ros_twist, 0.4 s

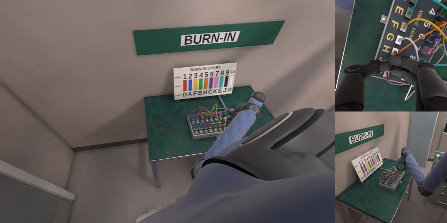R 361 -791 80, 14 10 -99, 98 -17 12, 0, tips 0 -10 159, 15 3 159, -15 10 162. Base. Head -35 50. Camera 117 -52 955, 52 -36 -77, -57 -82 0

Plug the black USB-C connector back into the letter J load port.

twist: {linear: {x: -0.001, y: 0.002, z: -0.005}, angular: {x: -0.03, y: 0.00, z: 0.00}}
gripper: {position: 0.000}
thumb: {thumb_x: 0.000, thumb_y: 0.000, thumb_z: 0.000}
index: {index_x: 0.000, index_y: 0.000, index_z: 0.000}
middle: {middle_x: 0.000, middle_y: 0.000, middle_z: 0.000}
cmd_vel: {linear: {x: 0.000, y: 0.000}, angular: {z: 0.000}}
head: {pan: 0.00, tilt: 0.00}
